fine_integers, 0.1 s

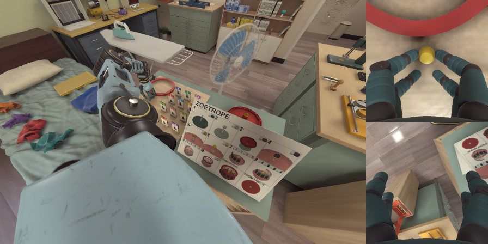R 418 -215 356, 0 0 -100, 0 100 0, 112, tips 19 -66 131, 19 66 131, -19 66 131, -19 -66 131. L 225 739 28, 0 0 -100, 44 -90 0, 21, tips 19 18 131, 19 -19 131, -19 -17 131, -19 17 131. Base. Head 59 54. Camera 90 64 622, 30 50 -81, 85 -52 0
41765,-21506,35552,4,-31400,30,11170,1858,-6585,13116,1857,6570,13121,-1857,6570,13121,-1857,-6570,13121,22506,73940,2772,30603,7034,-45,2132,1865,1828,13106,1857,-1924,13108,-1857,-1740,13058,-1857,1723,13076,0,0,0,10233,9422

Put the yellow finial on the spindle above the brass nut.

41773,-21460,35555,5,-31397,13,11170,1858,-6583,13117,1857,6567,13123,-1857,6567,13122,-1857,-6567,13122,22459,74008,2707,30606,7028,-74,2366,1864,1961,13084,1857,-2039,13082,-1857,-1422,13058,-1857,1322,13076,16,-9,4,10212,9413
